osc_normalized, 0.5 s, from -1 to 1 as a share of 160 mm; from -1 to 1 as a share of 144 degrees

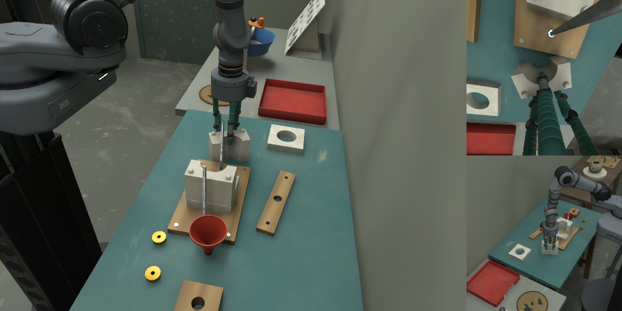R 404 288 68, 0 0 -100, -50 -87 0, 39. Base. Camera 612 -463 628, -19 75 -63, 96 28 5

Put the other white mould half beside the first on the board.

[0.005, 0.000, 0.218, 0.001, 0.000, -0.004, 0.55, 0.000, 0.000, 0.000]
